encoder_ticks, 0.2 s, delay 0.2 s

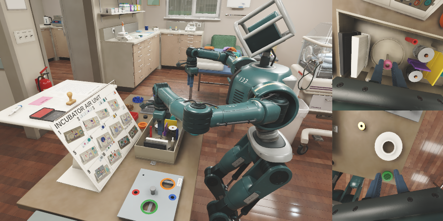R joints 94 89 -80 122 98 -101 14, 331 -388 156, 0 1 -100, 34 -94 -1, 31. L joints 94 30 -94 96 -87 87 -123, 469 101 90, 0 0 -100, -15 -99 0, 21. Torso joints 372. Base. Camera 377 952 630, 7 -89 -45, -100 -9 2
3115,3055,1136,3437,3161,895,2211,31,3112,2388,973,3139,1057,3039,653,21,372,0,0,2048

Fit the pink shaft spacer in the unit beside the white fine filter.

3115,3055,1136,3437,3161,895,2211,31,3105,2386,968,3137,1049,3033,653,15,372,0,0,2048
